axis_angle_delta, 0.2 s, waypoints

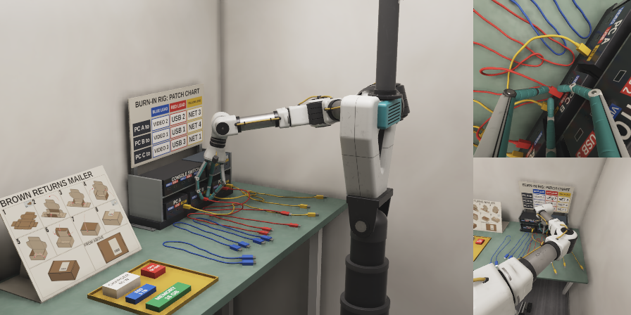R 728 -274 58, 17 12 -98, 98 3 17, 21, tips 0 -14 200, 16 10 200, -17 6 198. Base. Camera -509 1583 781, 50 -83 -25, -86 -51 0

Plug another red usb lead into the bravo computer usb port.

position: -0.1 -0.2 -0.1; rotation: 0.00 0.81 -0.58 0.1; gripper: 1.8; thumb: 0.0 0.2 0.0; index: -0.6 -0.2 -0.2; middle: -0.3 0.3 0.1
base: 0.0 0.0 0.0
